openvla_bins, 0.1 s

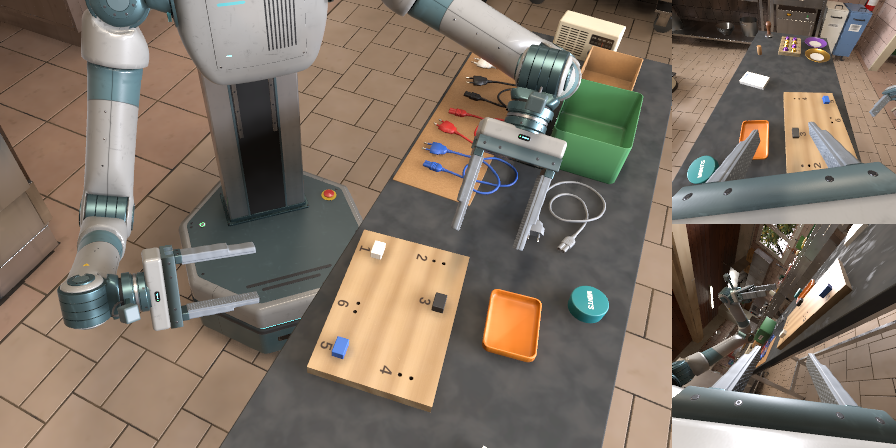R -147 84 984, 94 -14 30, 1 92 40, 84. L 238 13 909, -30 95 8, -95 -31 4, 90. Camera 853, 0 -66 -75

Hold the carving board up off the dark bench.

132 128 132 142 122 125 167 119 135 130 136 130 131 179
